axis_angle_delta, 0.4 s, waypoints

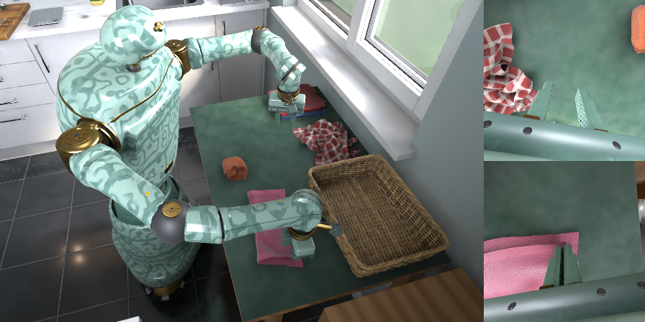R 666 -204 35, 1 0 -100, 45 -89 0, 3. L 527 194 133, -1 1 -100, -99 -16 0, 36. Base. Camera 677 -641 840, -24 65 -72, 94 33 -2

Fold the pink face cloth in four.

right position: 0.4 0.1 -0.9; rotation: 0.00 0.07 -1.00 1.4; gripper: 0.3
left position: 0.0 0.0 0.0
base: 0.0 0.0 0.0
